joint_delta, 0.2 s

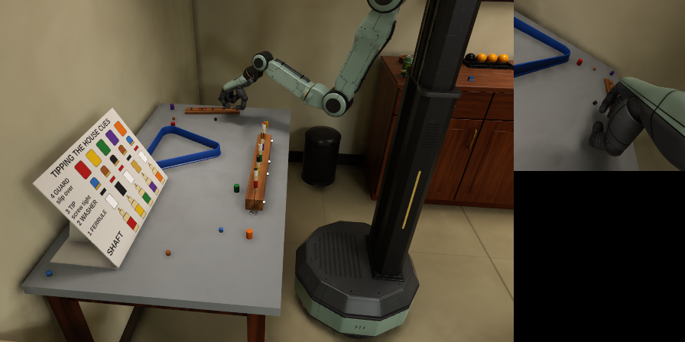R joints 23 11 103 4 -75 -5, 616 -193 71, 3 0 -100, 95 -30 3, 11, tips 22 35 129, 23 78 131, 8 52 89, -13 48 80. Torso joints 693. Base. Camera 346 1323 767, 9 -83 -55, -99 -11 1

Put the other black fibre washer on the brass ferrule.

R529548425489532513501t500500500i500500500m500500500r500500500 B500500500
